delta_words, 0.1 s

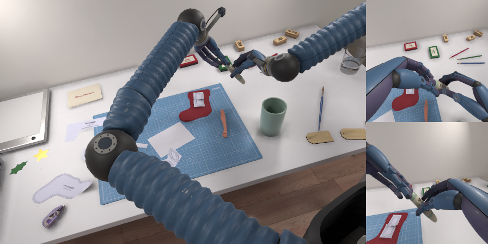R 130 706 873, -69 68 26, 25 -11 96, 21, tips 16 25 145, 22 62 143, 5 61 143, -11 59 138. L 89 658 879, 64 76 -11, 39 -44 -81, 31, tips 15 -19 145, 23 -64 143, 6 -65 143, -10 -65 138. Camera 850, -7 74 67, 100 9 0

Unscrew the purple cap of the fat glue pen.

R left 1 close 15t502531497i499481493m500490496r500498499 L left 2 down 1 tipaway 15 cw 18 tipright 3 close 1t500500500i500500500m500500500r500500500
